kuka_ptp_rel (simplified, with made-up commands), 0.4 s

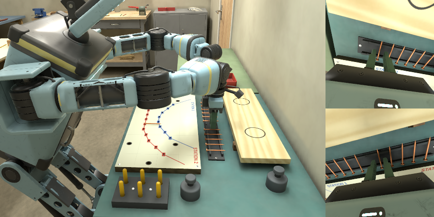R joints 125 2 -101 59 -79 84 -125, 598 3 884, -1 0 -100, 1 -100 0, 21. L joints 123 37 -96 80 93 -87 43, 598 242 884, -1 0 -100, 1 -100 0, 21. Torso joints 368. Base. Camera 492 -904 1406, -8 89 -45, 100 8 -2

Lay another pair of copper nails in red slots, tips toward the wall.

R: PTP_REL {A1 -0.09, A2 -0.04, A3 -0.05, A4 -0.07, A5 -0.04, A6 -0.08, A7 -0.02}
L: PTP_REL {A1 -0.16, A2 -0.10, A3 0.03, A4 -0.18, A5 -0.03, A6 0.04, A7 -0.60}
